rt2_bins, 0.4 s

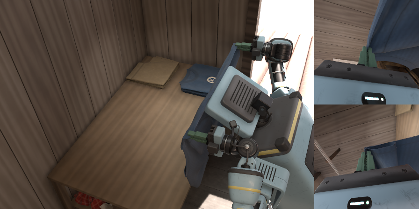R 361 -289 475, 100 1 -5, -5 0 -100, 4. L 354 332 469, 100 1 -6, -6 0 -100, 3. Base. Camera 27 1123 1402, 37 -64 -67, -90 -44 -8

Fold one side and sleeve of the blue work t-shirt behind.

0 162 128 104 129 151 129 251 162 128 104 128 151 128 253 128 128 128
